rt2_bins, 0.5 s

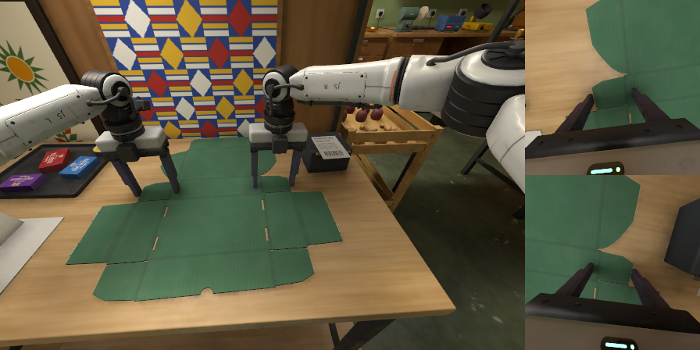R 570 -142 794, 0 3 -100, -12 -99 -3, 90. L 608 167 794, 0 -3 -100, -12 -99 3, 90. Base. Camera 152 -19 1184, 75 -17 -64, -22 -98 0

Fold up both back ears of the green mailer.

0 130 143 170 135 127 127 167 126 113 169 120 129 127 157 128 128 128
